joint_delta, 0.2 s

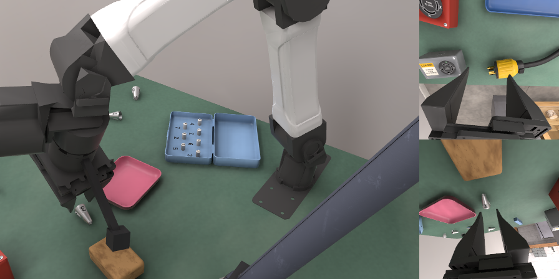R joints 60 18 102 51 118 70, 279 -5 842, 47 -12 -88, 21 98 -2, 28. L joints 2 24 77 79 92 -1, 396 297 913, 0 4 -100, 4 100 4, 75. Camera -80 260 1314, 39 -67 -63, -83 -56 8

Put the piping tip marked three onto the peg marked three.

R501502503491502501500
